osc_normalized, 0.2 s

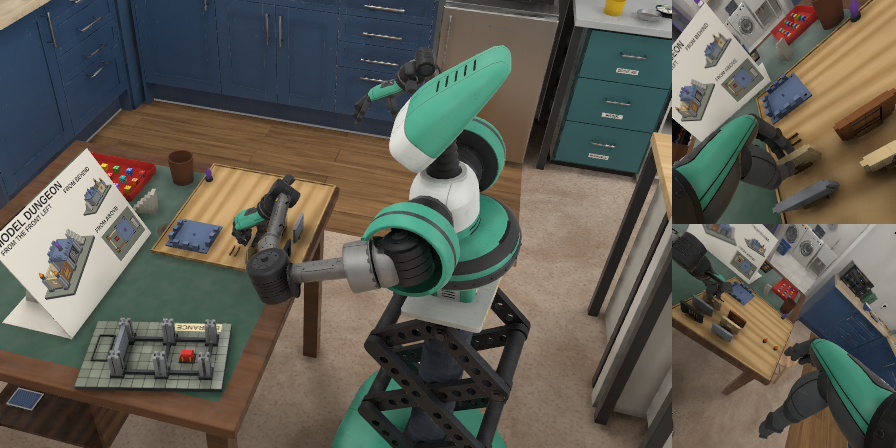R 336 -341 316, 1 0 -100, 98 20 1, 96, tips 15 -12 123, 21 106 124, 4 106 125, -13 107 122, -28 104 102. L 556 5 58, 0 1 -100, -98 -19 0, 5, tips 15 -35 124, 25 -55 126, 6 -56 124, -10 -40 60, -21 -39 54. Base. Camera -203 1206 1255, 30 -72 -62, -91 -42 4

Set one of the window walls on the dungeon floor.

[0.000, 0.000, 0.000, 0.000, 0.000, 0.000, -1.00, 0.000, 0.000, 0.000, 0.000, 0.000, 0.000, 0.000, 0.000, 0.000, 0.000, 0.000, 0.000, 0.000, 0.000, 0.000, -0.005, 0.016, 0.088, 0.001, 0.000, -0.006, 1.00, 0.000, 0.000, 0.000, 0.000, 0.000, 0.000, 0.000, 0.000, 0.000, 0.000, 0.000, 0.000, -0.002, 0.000, -0.008, 0.000, 0.000, 0.000]
